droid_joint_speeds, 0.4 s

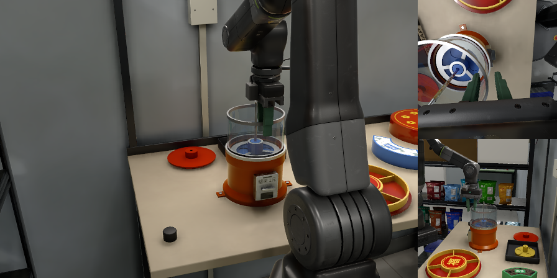R joints 53 21 95 0 64 -86, 258 -366 1008, 0 0 -100, -56 83 0, 26. Torso joints 437. Camera 35 536 1364, 35 -86 -38, -93 -37 -3

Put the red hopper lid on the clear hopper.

[0.00, -0.17, -0.26, 0.00, 0.42, 0.00, 0.76, 0.000]
